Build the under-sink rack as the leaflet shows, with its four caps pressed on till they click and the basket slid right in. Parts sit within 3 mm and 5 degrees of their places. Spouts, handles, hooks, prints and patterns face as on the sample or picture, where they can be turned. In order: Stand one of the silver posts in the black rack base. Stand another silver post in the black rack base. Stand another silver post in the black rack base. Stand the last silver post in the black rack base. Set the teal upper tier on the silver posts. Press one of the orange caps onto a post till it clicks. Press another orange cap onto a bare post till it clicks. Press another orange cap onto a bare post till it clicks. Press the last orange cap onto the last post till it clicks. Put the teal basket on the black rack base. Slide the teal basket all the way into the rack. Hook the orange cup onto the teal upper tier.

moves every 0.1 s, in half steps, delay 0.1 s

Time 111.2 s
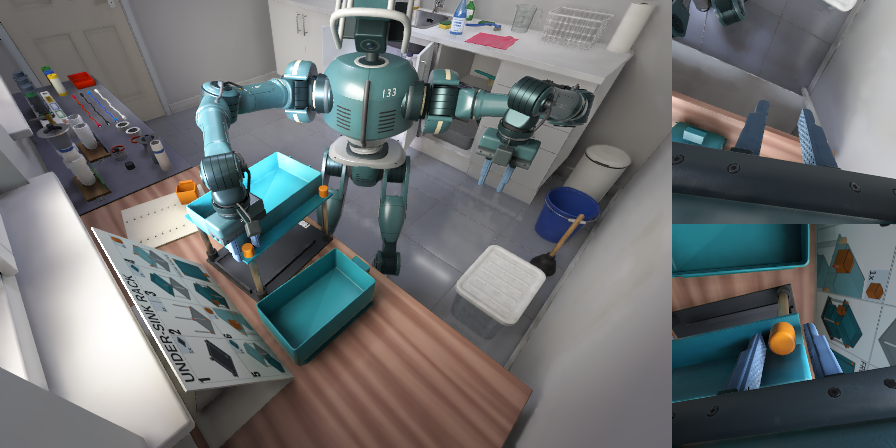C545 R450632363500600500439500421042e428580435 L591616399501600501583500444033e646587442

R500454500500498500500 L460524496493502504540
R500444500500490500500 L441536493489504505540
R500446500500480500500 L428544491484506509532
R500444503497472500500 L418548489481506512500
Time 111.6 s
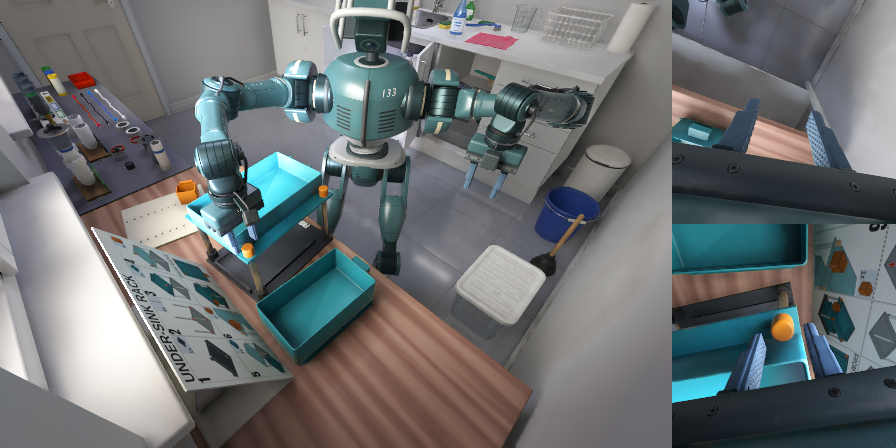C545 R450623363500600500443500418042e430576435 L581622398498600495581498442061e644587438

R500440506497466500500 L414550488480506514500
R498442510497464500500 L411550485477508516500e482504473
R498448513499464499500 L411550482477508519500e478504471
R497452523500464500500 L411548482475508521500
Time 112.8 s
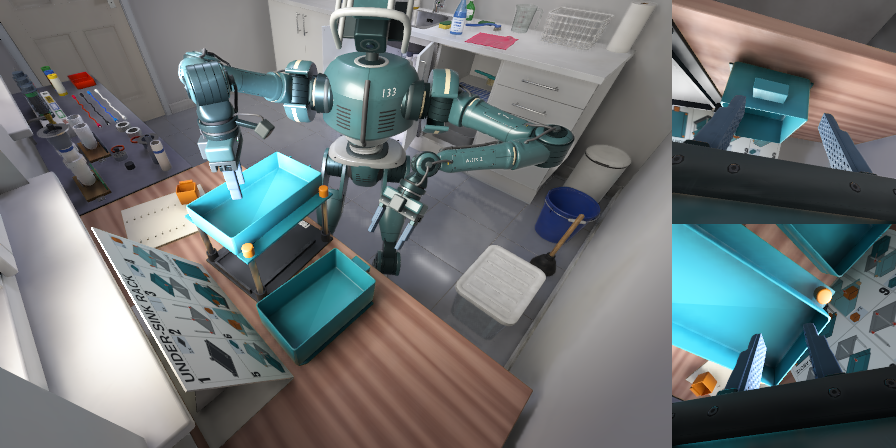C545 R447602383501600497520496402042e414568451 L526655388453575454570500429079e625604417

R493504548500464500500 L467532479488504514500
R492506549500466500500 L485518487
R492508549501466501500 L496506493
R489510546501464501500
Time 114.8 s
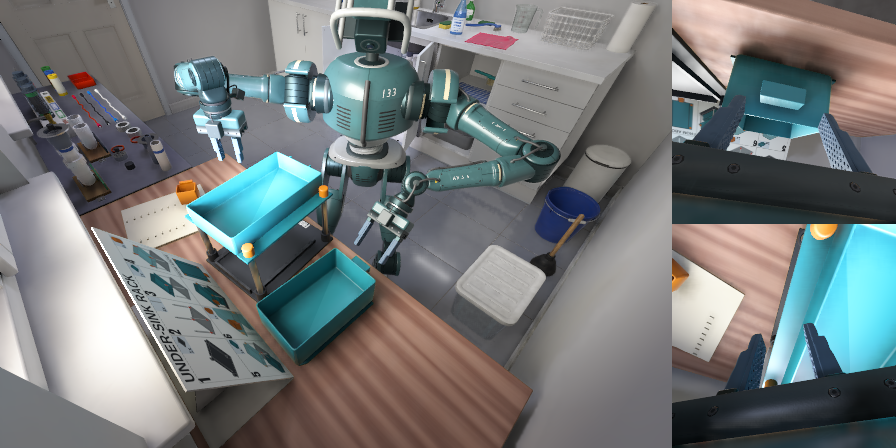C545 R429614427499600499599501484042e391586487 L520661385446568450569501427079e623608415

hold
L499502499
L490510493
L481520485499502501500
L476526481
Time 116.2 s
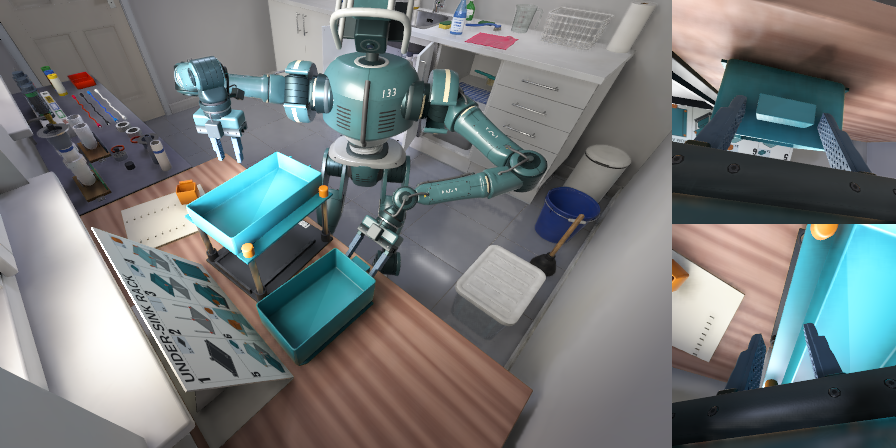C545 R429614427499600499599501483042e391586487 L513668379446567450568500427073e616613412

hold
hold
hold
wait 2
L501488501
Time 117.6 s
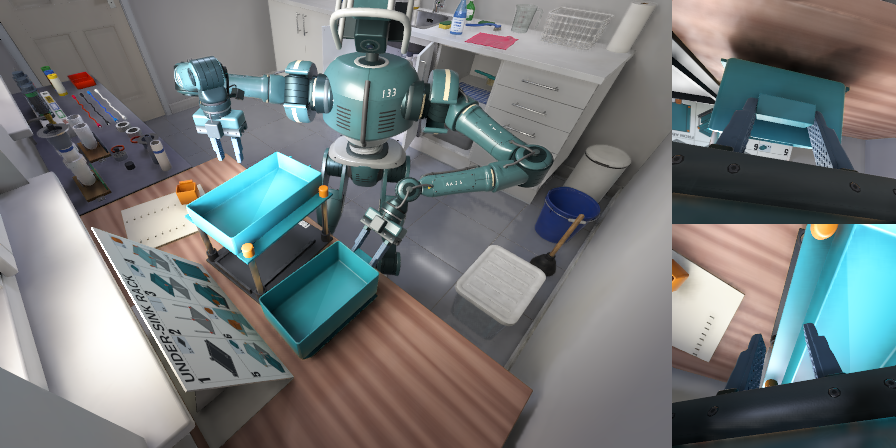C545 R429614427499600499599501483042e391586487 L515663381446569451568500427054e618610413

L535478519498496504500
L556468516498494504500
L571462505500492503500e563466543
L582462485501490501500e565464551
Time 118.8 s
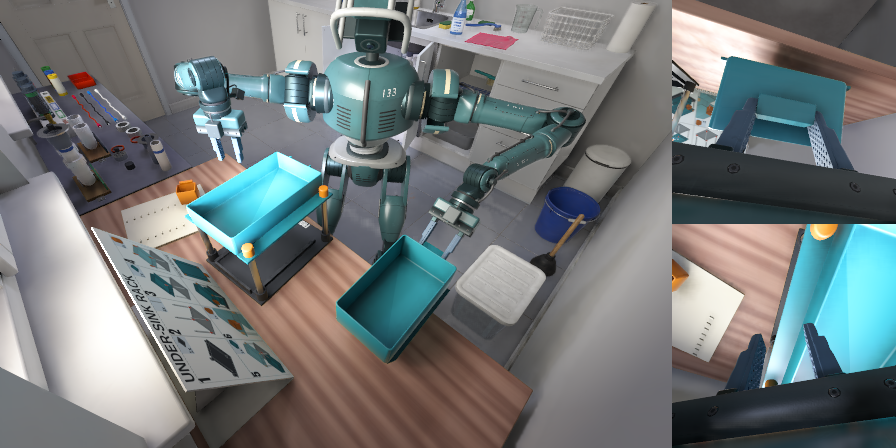C545 R429614427499600499599501483042e391586487 L558652377448569450572504431054e648600444

hold
hold
hold
L499498499500500500500 B498499501
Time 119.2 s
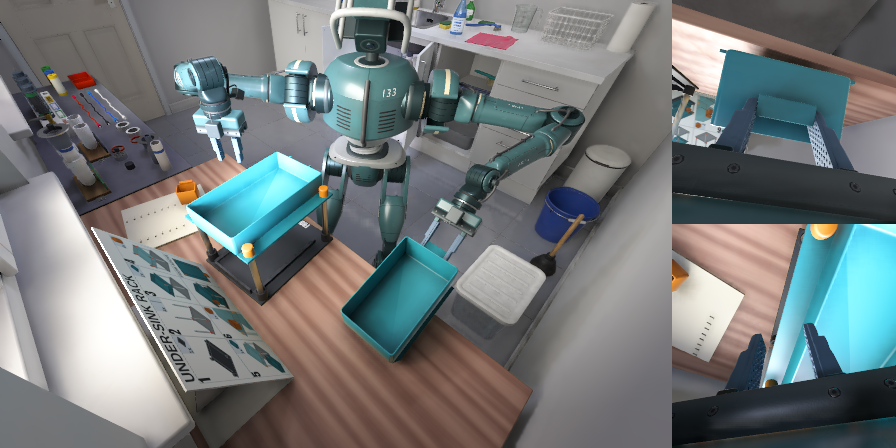C545 R429614427499600499599501483042e391586487 L560653378449570450573504431054e650601446

L500498500499500501500 B493495504
B485490509
B477485513
B470480518
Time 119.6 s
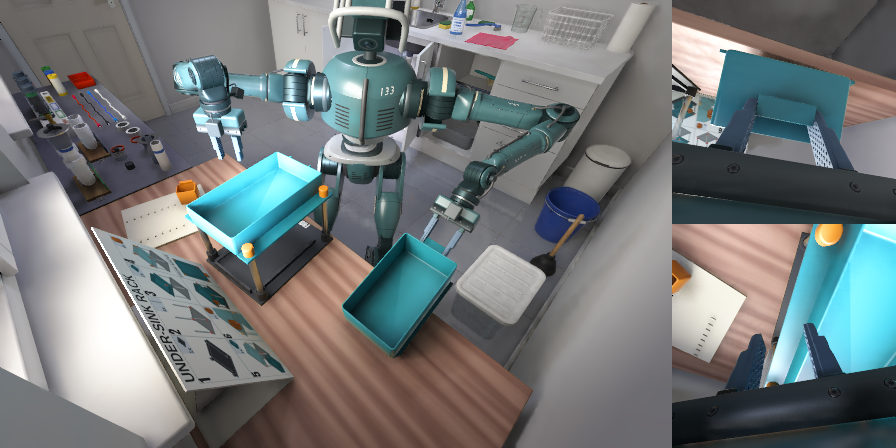C545 R428614430499600499599501485042e390586488 L560653383450570449574504433054e649601451

B464475522
B458471525
B452468528
B449466530
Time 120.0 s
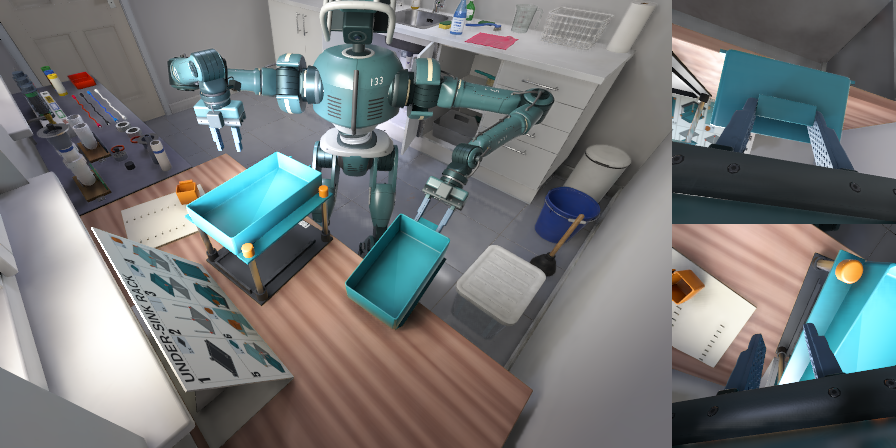C545 R424614444499600499600501493042e381586499 L559653408454570445579504439054e642601484

B447463532
B445462533
B445462533
B445462533
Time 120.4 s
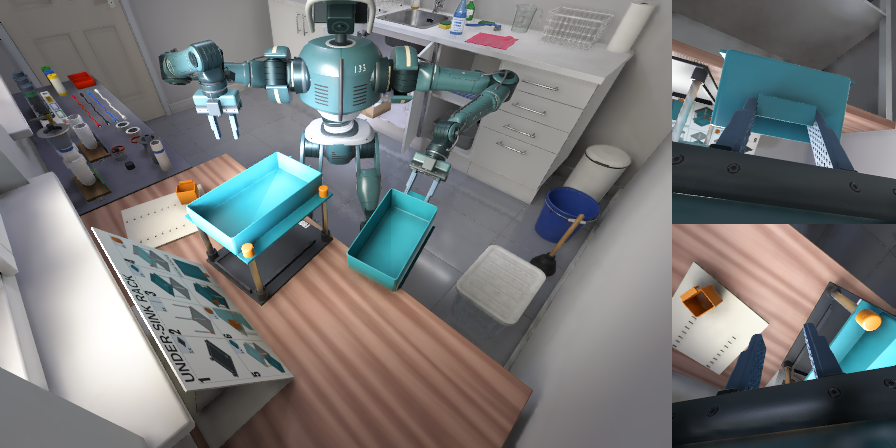C545 R419614458499600499600501502042e372586508 L556653434459570441584504446054e634601512

L500498500496500501500 B447463532
B450465530
B453468528
B458472525
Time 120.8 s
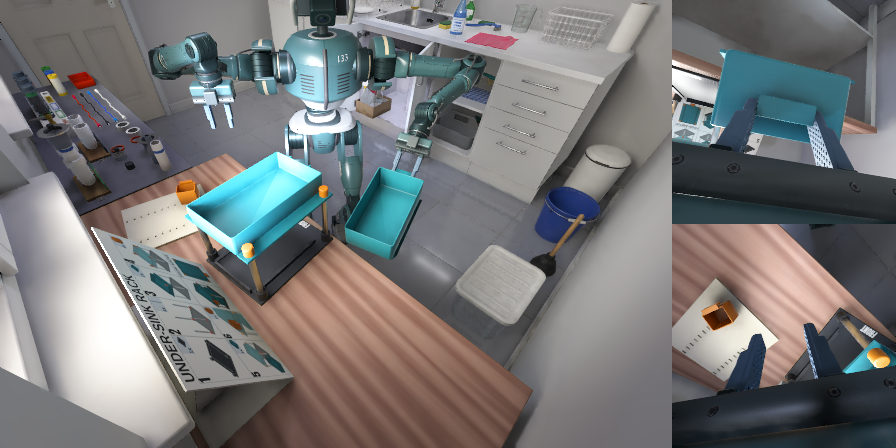C545 R411614473499600499599501511042e360586519 L550653462465569437589503454054e620601548

B465476521
B471480518
B478485513
B485490509
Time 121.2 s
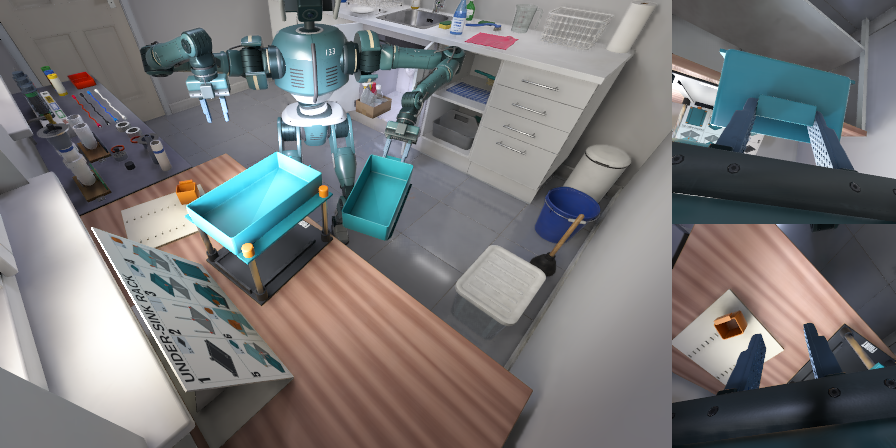C545 R406614482500600499598501517042e351586525 L545653480469569435591503460054e608601572

B492495504
hold
hold
L495510515
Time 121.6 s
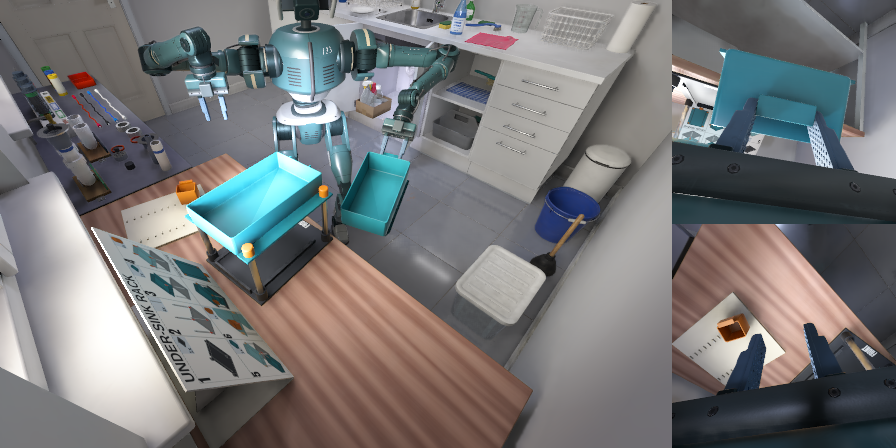C545 R404614484500600499598501519042e348586527 L544653483470569435592503461054e605601578

L485520531497504500500
L462522539497508500500
L437520535496510501500
L417518529496512501500
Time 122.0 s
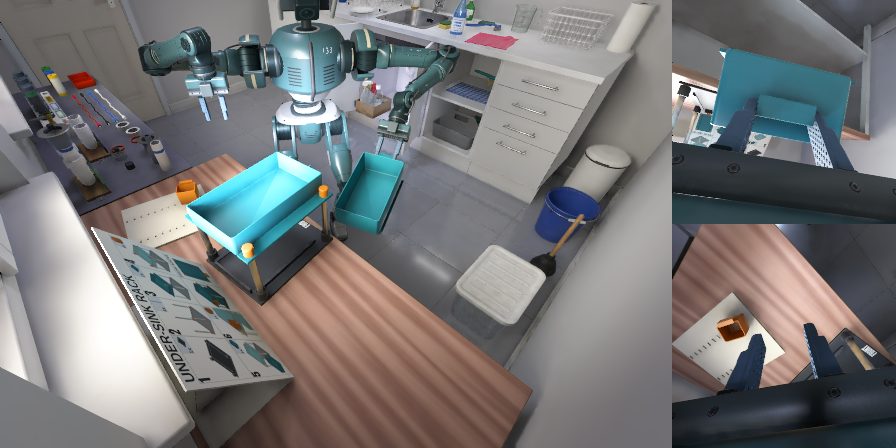C545 R405614484500600499598501518042e348586527 L538657490468569435591502458054e605602580

L409512523496514501500
L410508516496514501500
L418508512496514501500
L435508507496512501500e484512446
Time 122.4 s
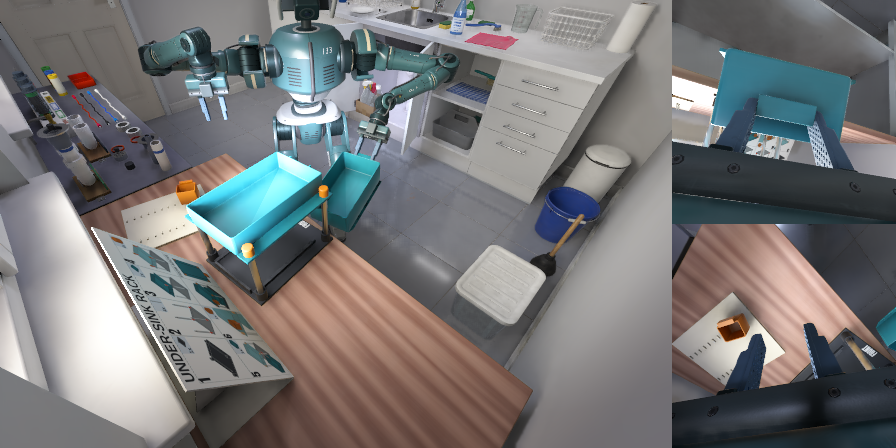C545 R404614484500600499598501518042e348586527 L520660494463569438586501450054e603606569

L453508503494510503500e484508460
L460508496e488508473
L479510490500508503500e492506483
Le492508486
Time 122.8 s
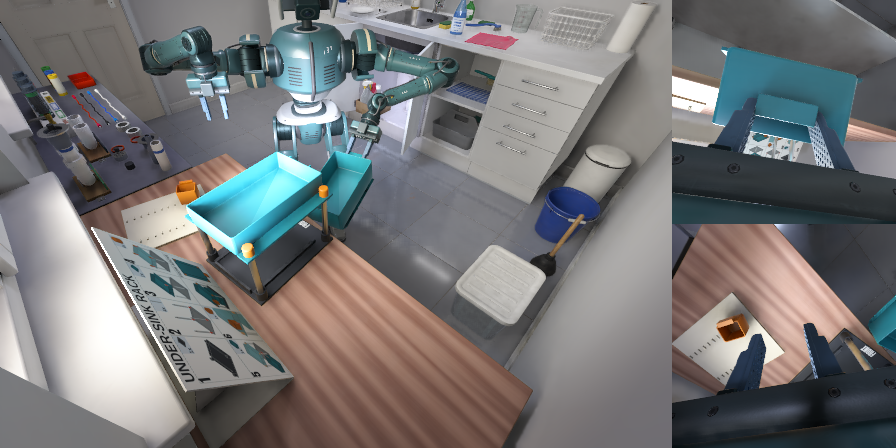C545 R405614484499600499598501519042e349586527 L514661496461567437585500448055e601608562

hold
hold
L476508484496510507500
L474508481491512511500
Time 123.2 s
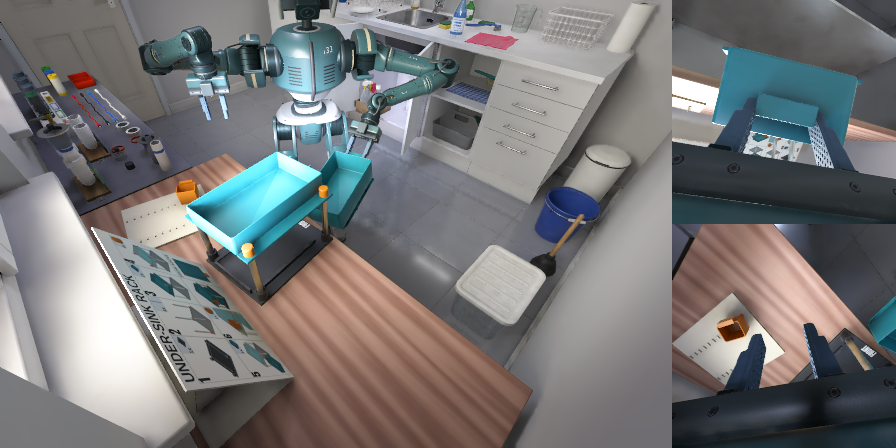C545 R405614484499600499598501519042e348586527 L514661496461567437585500448055e601608562

L469510479490512512500
L464512479490514512500
L460512478488516514500
L455510476488518514500
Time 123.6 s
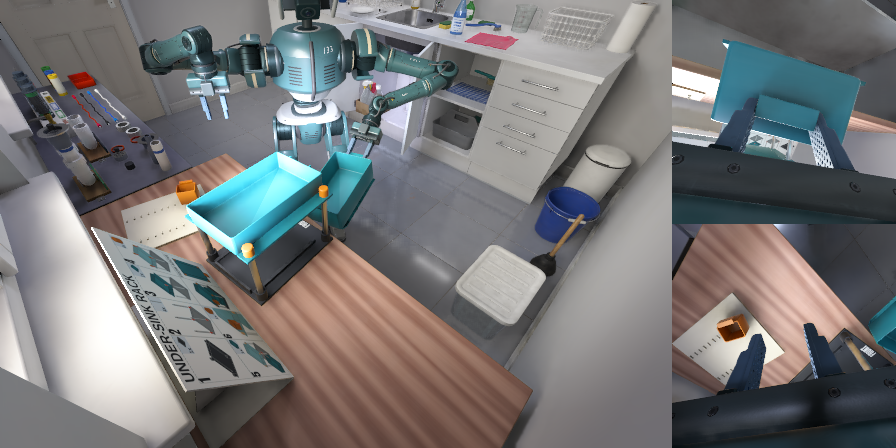C545 R405614485499600499598501519042e349586527 L514661496459559431586500449055e602612565

L453508473487520515500
L496500496499500501500
hold
hold
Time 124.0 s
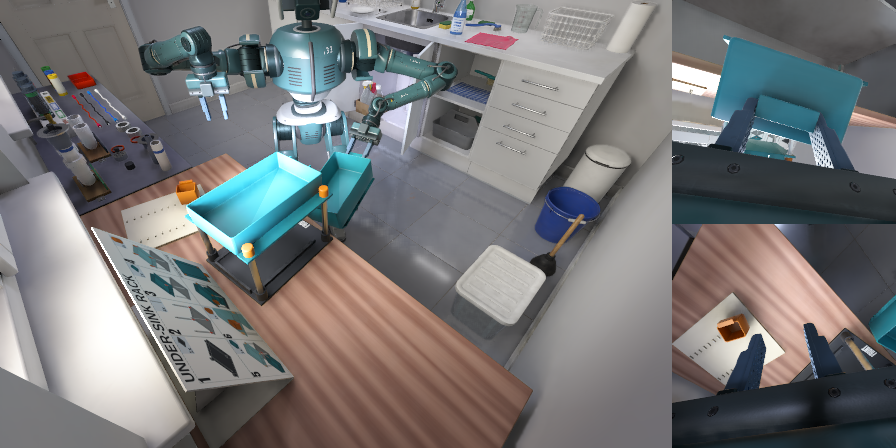C545 R404615484500600499598500518042e348586527 L514661495459558430587500450055e602612567

hold
hold
L490500493493506507500
L486500491488508511500
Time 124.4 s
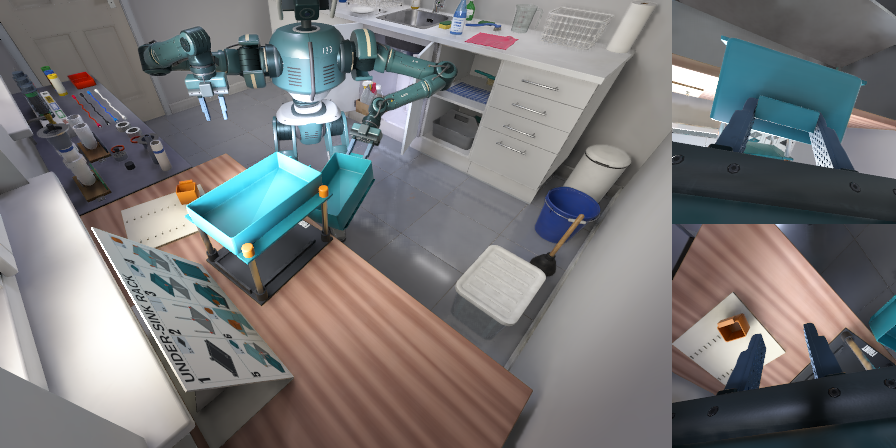C545 R404614484500600499598501518042e348586527 L514661495459558429586500450055e602612567

L482498490487508515500
L478500488488510514500
L475500485488512514500
L472500485487514515500
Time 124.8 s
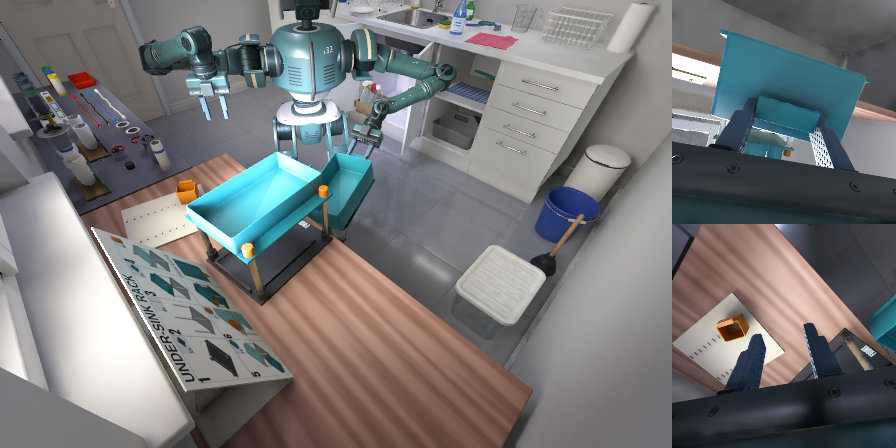C545 R405614484499600499598501519042e349586527 L514661495454548425586502449055e603615571

L469502485488514517500
L464502485490514515500
hold
hold
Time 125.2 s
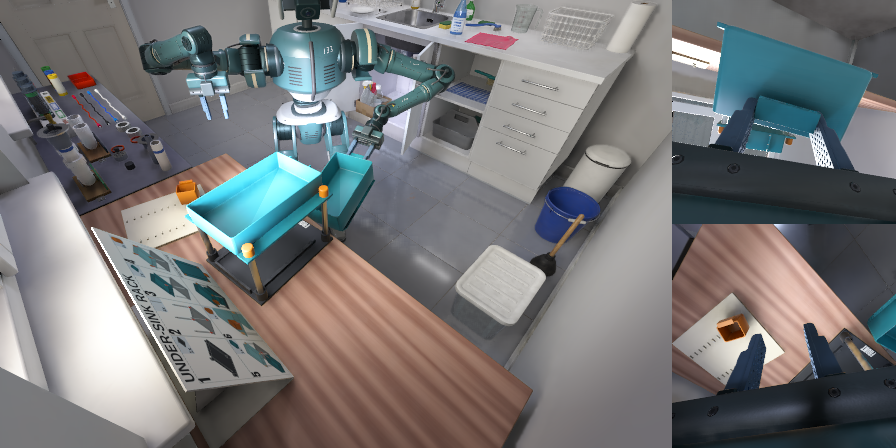C545 R405614485499600499598501519042e349586527 L514660494452540422586503448055e602617573

hold
hold
L462508483495516510500
L459508483491518514500
L455510482488518517500
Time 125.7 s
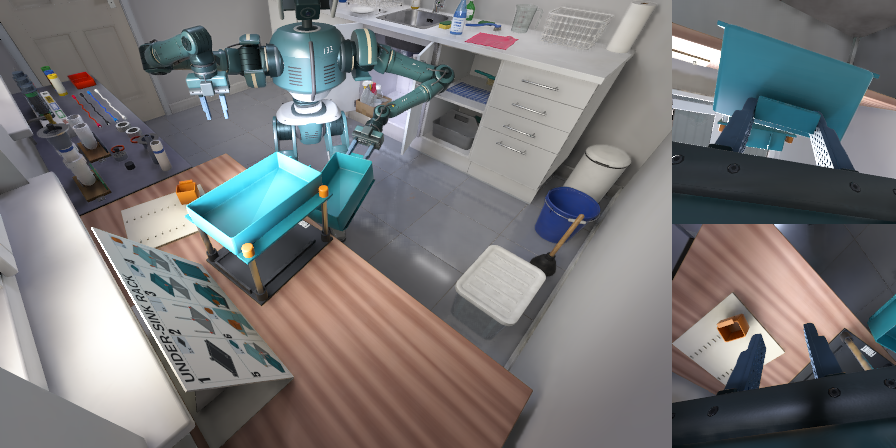C545 R405614485499600499598501519042e348586527 L514659494450536421585504448055e602620575

L451510483488518517500
L448512483488520519500
L496502496500500500500
L499504496
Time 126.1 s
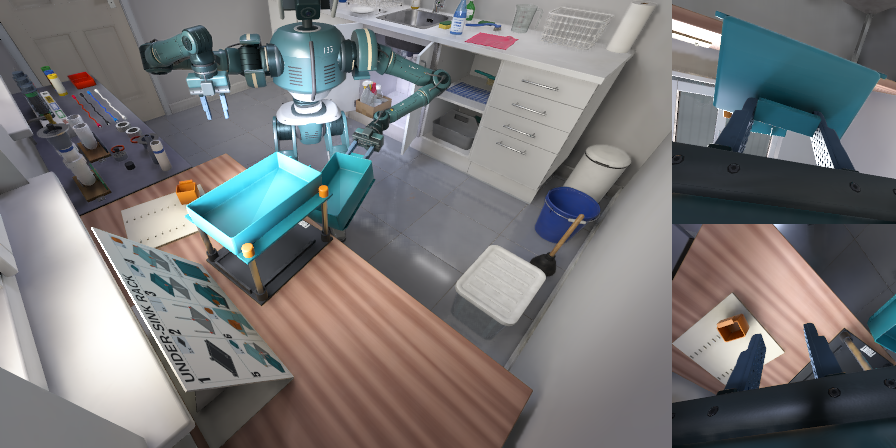C545 R405614485499600499598501519042e349586527 L513659494448524418585504448056e601625579

hold
hold
hold
L471504481488510511500
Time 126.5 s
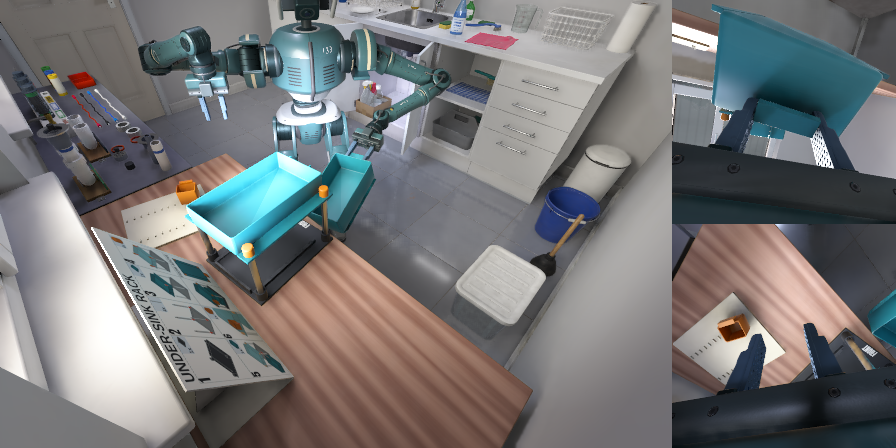C545 R404614484500600499598501518042e348586527 L514659494450529418586504449055e601623578

L453508468478514521500
L433514456484514518500
L494500494500500500500 B500500500
hold
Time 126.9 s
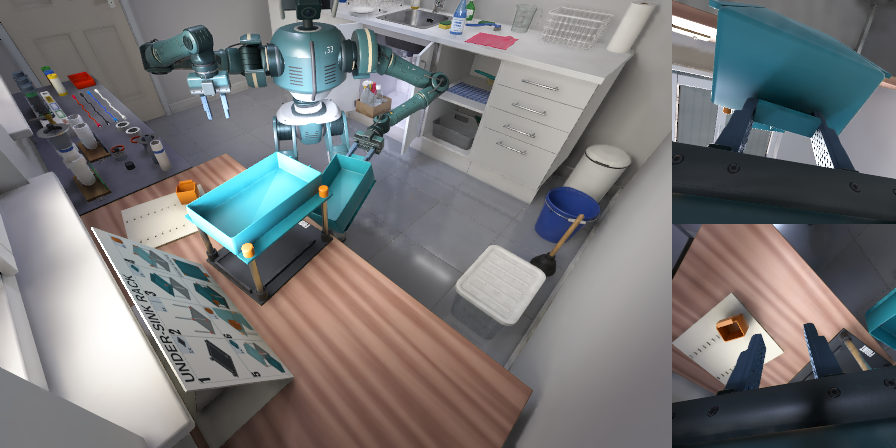C545 R405614485499600499598501519042e349586527 L514660493448521417585504448055e601626580

hold
hold
L496502493
L497502494
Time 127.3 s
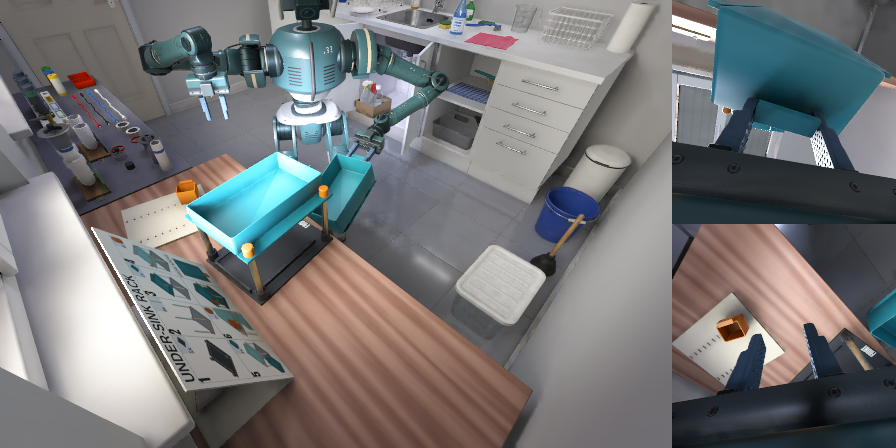C545 R405614484500600499598501519042e349586527 L514660493448522417585504448055e601626581

L499502496
L500500497
L504498502
L508494506
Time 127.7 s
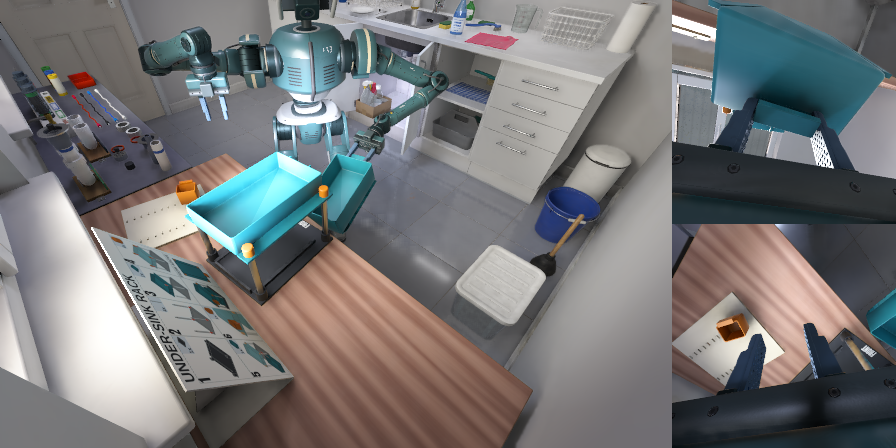C545 R405614484500600499598501519042e349586527 L514660493448522417585504448055e601626581

L508478506
L503464503
L500460500
R500500500 L497460500501500499500
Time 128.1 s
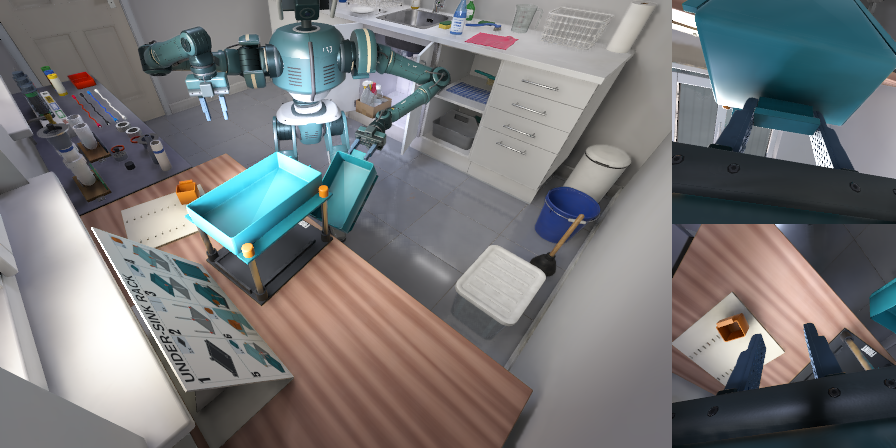C545 R405614484500600499598501519042e349586527 L516654494449522417585504448054e602622583

L493458498
L490458495497502500500
L486460494496502501500
L483460491496502498500
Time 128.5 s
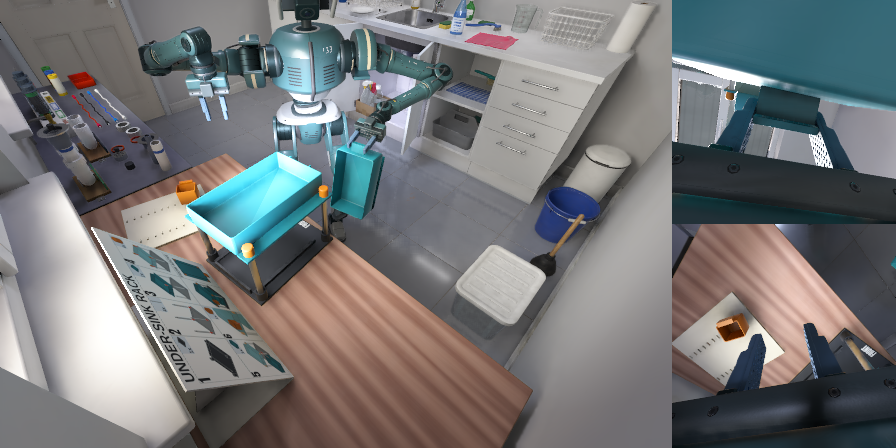C545 R405614484500600499598501519042e349586527 L514647494448522418585503447054e603619581

L480462491
L482464490497504500500
L483466491
L485472493497502500500
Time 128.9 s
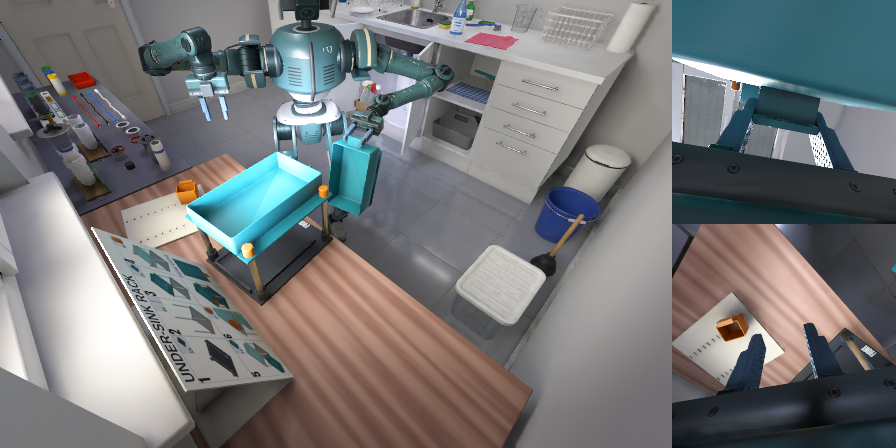C545 R405614484500600499598501519042e349586527 L510639491446521418584501445054e603618577

L490484495
L497494497
hold
hold
R479500504494502500500 L483486491500504500500e495494474
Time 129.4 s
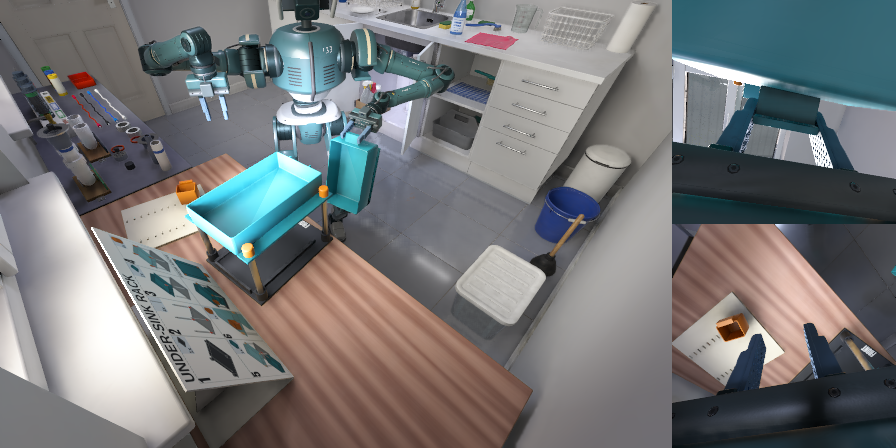C545 R405614484500600499598501519042e349586527 L509636491446521418584501445054e603618574

R456500509487506498500 L467476479500508500500e493492452
R433498514483508497500 L456470471500510500500
R423498515480508497500 L454468469499508501500
R419498516479510498500 L453466470499508501500
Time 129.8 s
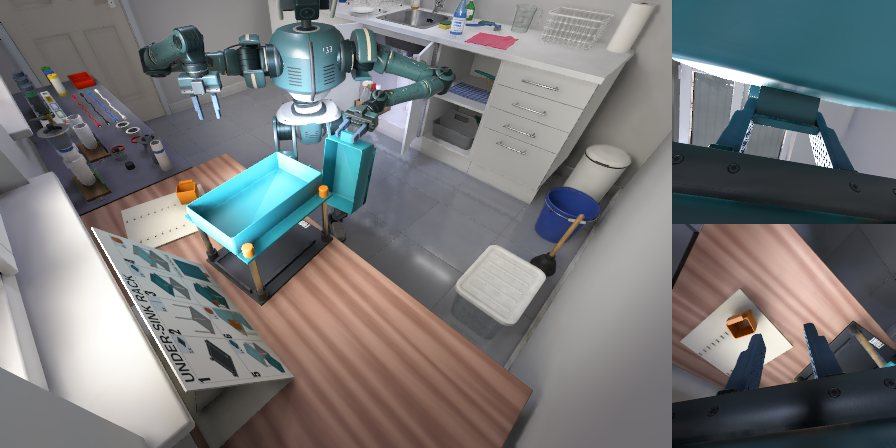C545 R394614486501599489599500514042e342593540 L502631486442521422580501440054e600617562

R417498518477510499500 L453466473500510500500
R419498516479510498500 L450464479500510500500
R426498515480510497500 L448462486499510501500
R442498511484508498500 L445462494499510501500
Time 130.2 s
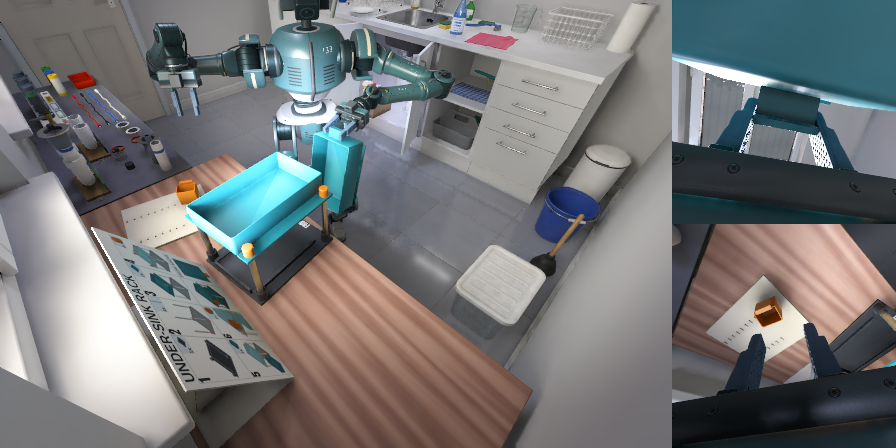C545 R377614489502596473600500507042e338603556 L491624480436520426576501435054e595614549

R459498509489504500500 L445460503499510501500
R477500505493502501500 L443460513500510500500e473474451
L444462517500510500500e470472454
R500500500e500504494 L444462523499510501500e469478458
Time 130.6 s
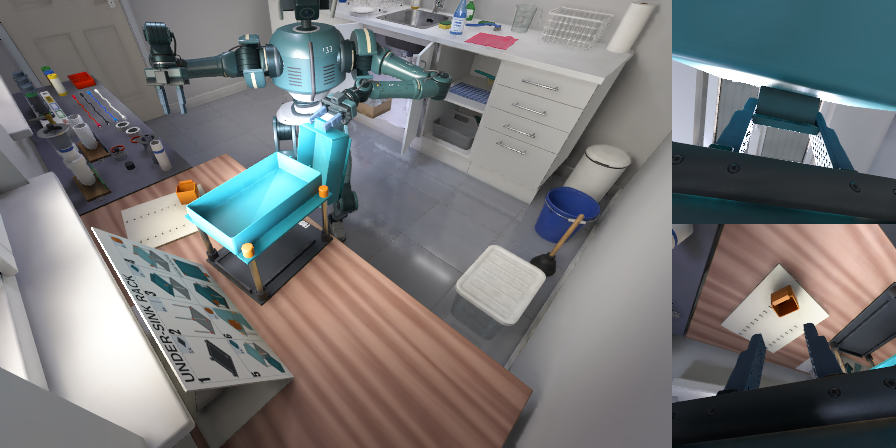C545 R369613491502594466600500504042e338607562 L480617481431520430571501430054e590611540

L447464525499510501500
L446462527500510500500
L444462525500510500500
L441464522499510501500
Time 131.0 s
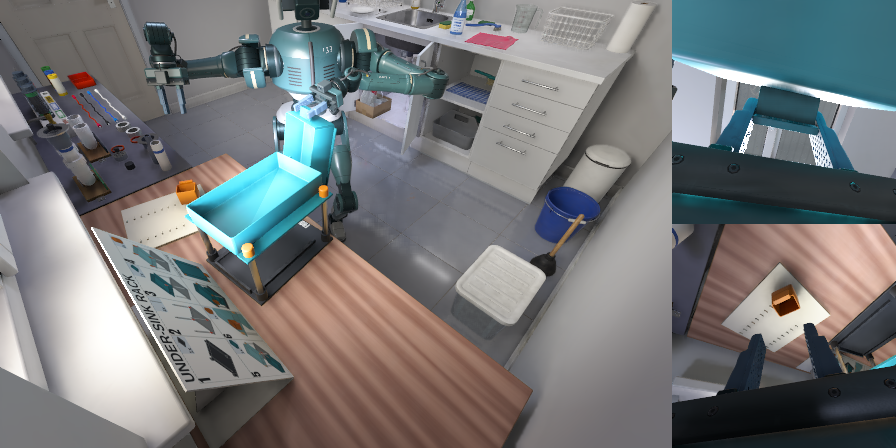C545 R369613491501594466600500504042e338607561 L468609486426520436566501425054e583606531

L441466520499508501500
L440470513500508500500e450468459
L438474507500510500500
L436478500500510500500
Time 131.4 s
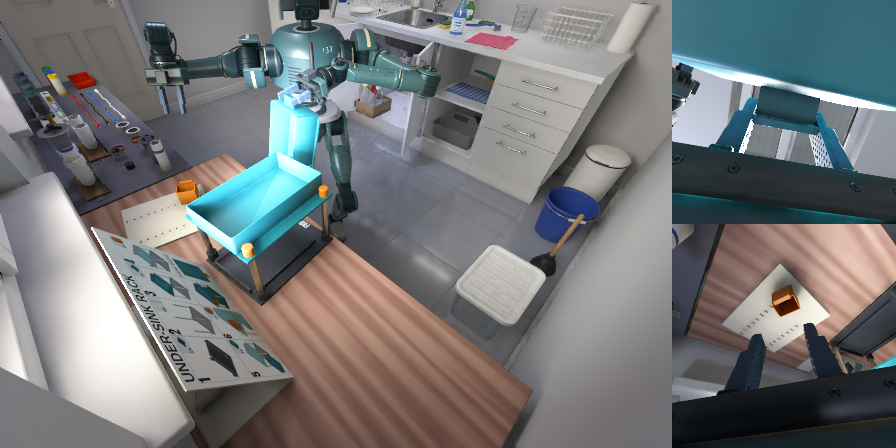C545 R369613491501594466600500504042e338607561 L454601490422520441560501420054e570599520

L438484493500508500500
L441490484499506499500
L441494479500506500500
L443498474500506500500
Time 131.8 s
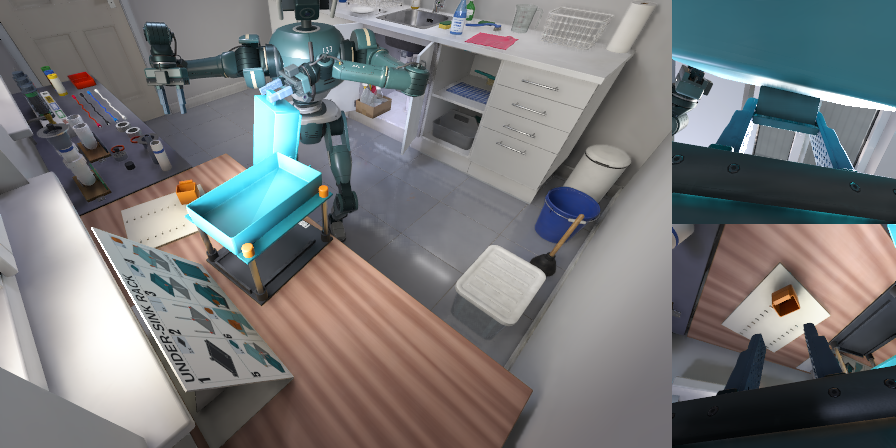C545 R369613491501594466600500504042e338607561 L440599487418520446555501417054e558597514

L446502472500506500500e454490483
L448506469500506500500
L448506469500506500500
L450506468
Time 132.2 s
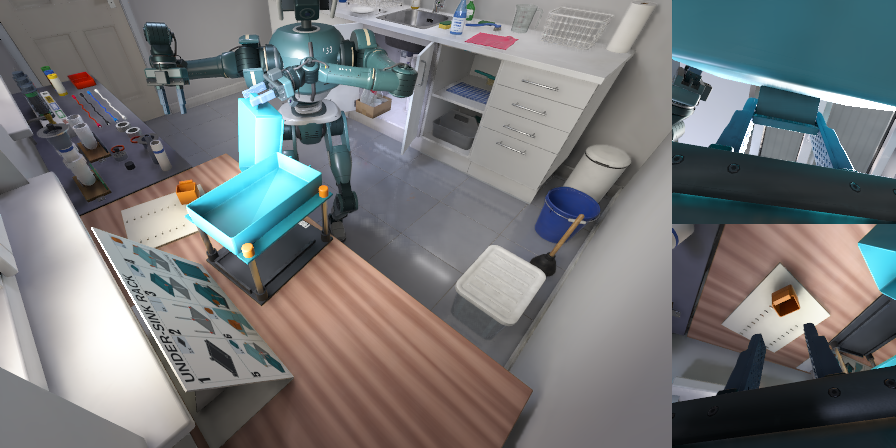C545 R369613491501594466600500504042e338607561 L430599482416519449552501414054e550597511

L451508469499502499500
L458508471500502500500
L465508475
L470508477501502499500
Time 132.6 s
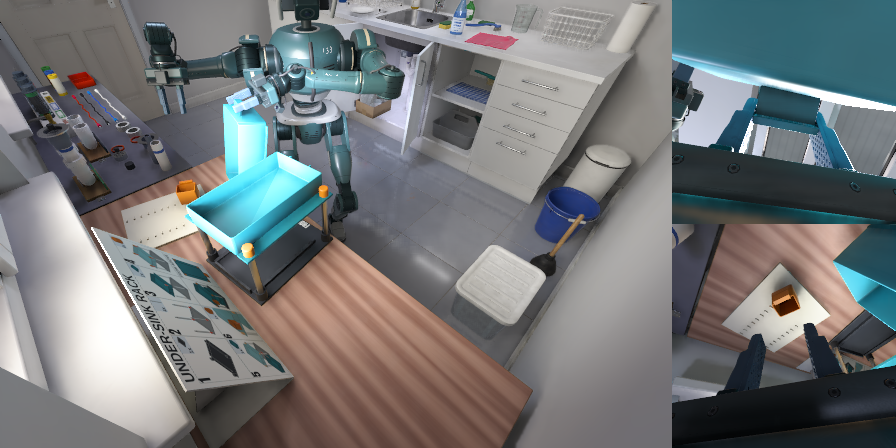C545 R369613490501594466600500504042e338607561 L419601475415519451550501413054e540597509

L471508478
L471508478
L471510478e465496498
L472510479e469492499
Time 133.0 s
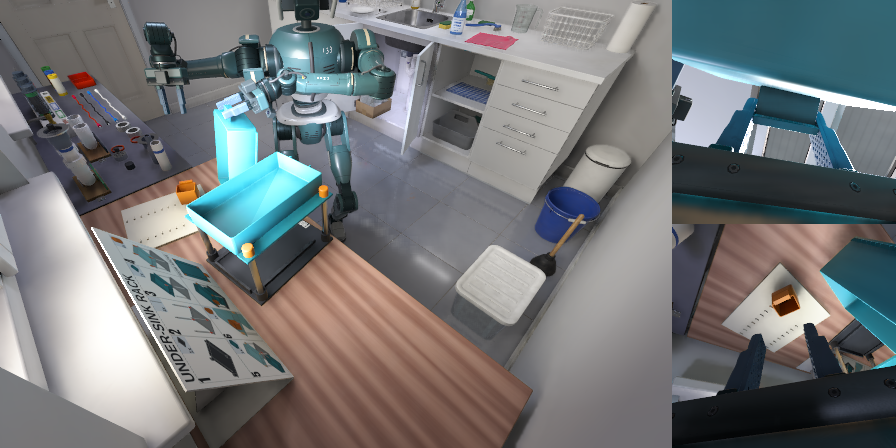C545 R369613490501594466600500504042e338607561 L412603470414520452549501413054e533597508

L478508482
L488504490
hold
hold
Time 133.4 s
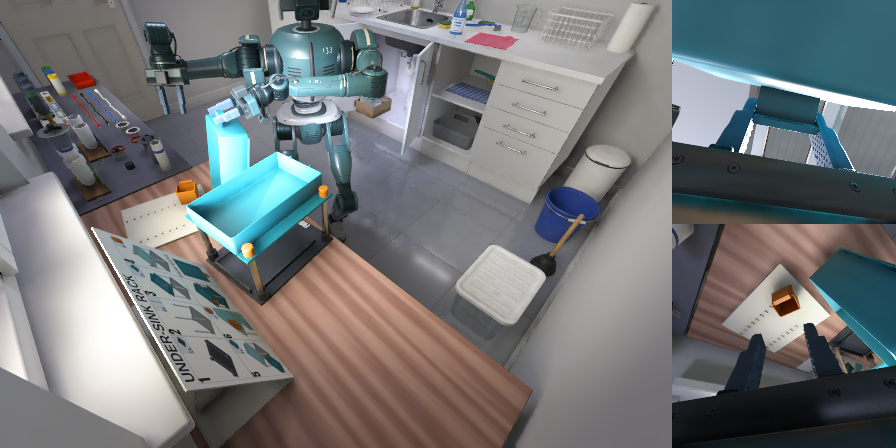C545 R369613490501594466600500504042e338607561 L407605466414520452549501413054e528596508

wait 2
L500500500
L500504500
L500508500
L500510500
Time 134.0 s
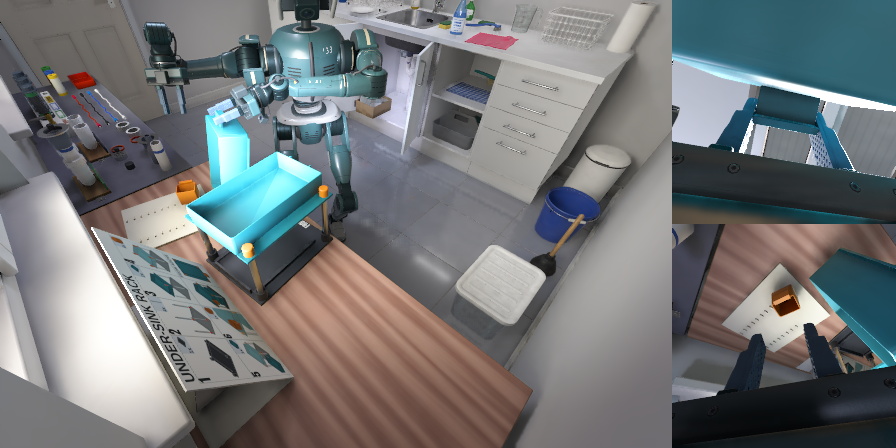C545 R369613491501594466600500504042e338607561 L407605466414520452549501413054e528596508

L500510500
L500510503
L501508501
L500508500
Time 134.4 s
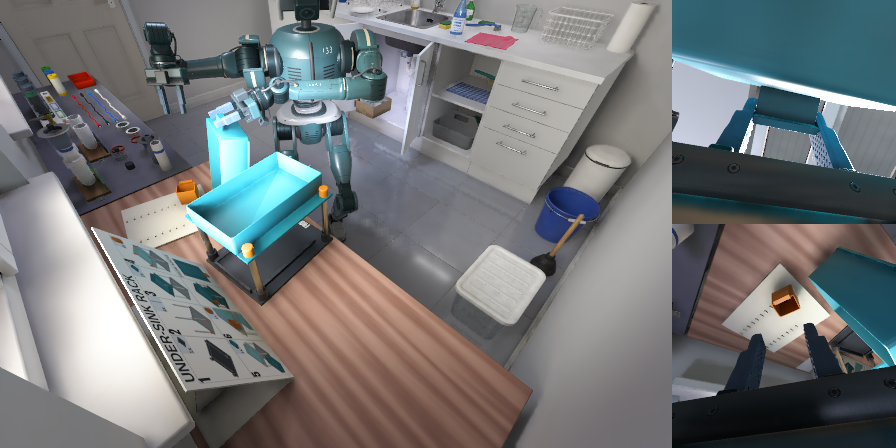C545 R369613490501594466600500504042e338607561 L407608466414520452549501413054e528599508

L500510500
L500510500
L500498500
hold
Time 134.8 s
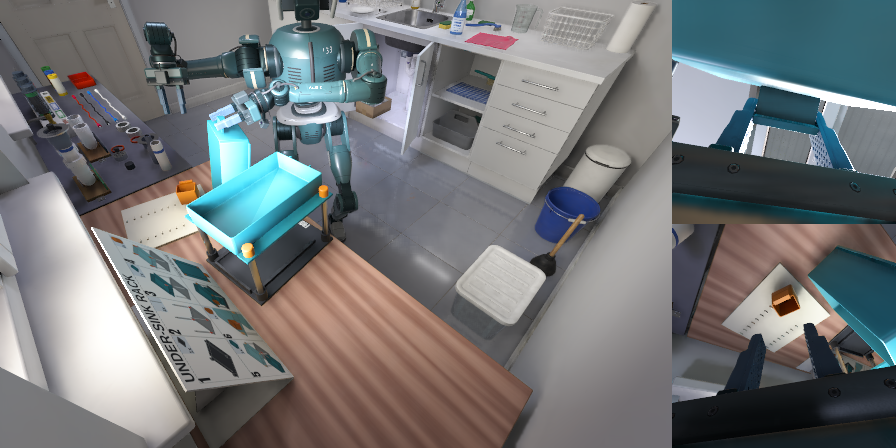C545 R369613491501594466600500504042e338607561 L407609466414520452549501413054e528601508

hold
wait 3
L501500501
L508502503501500499500
L518506505
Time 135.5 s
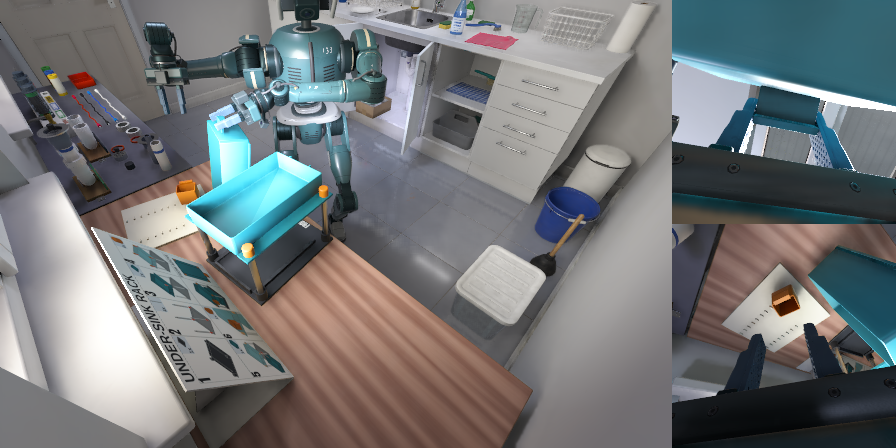C545 R369613491501594466600500504042e338607561 L407609466414520452549501413054e528600508

L527508511503498497500
L535510517
L538512519
L538514519504500496500
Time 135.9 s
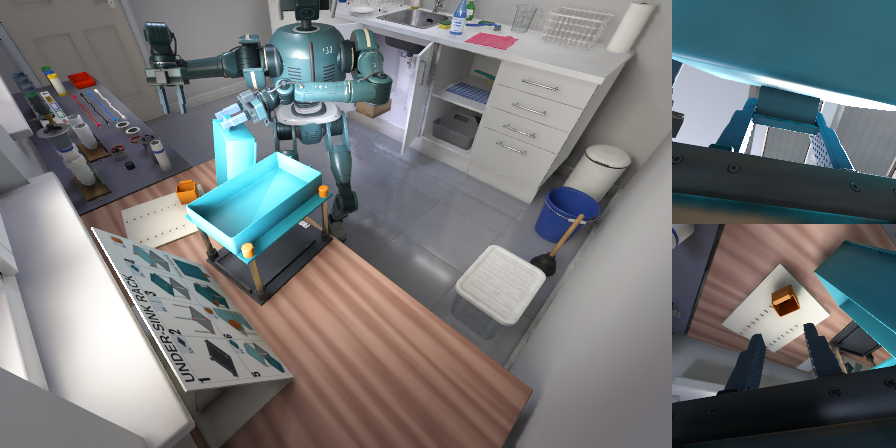C545 R369613491501594466600500504042e338607561 L412609469415520452549500413054e533602508

L543520522504500493500
L549524525
L552528528504500493500
L553532530e553496513
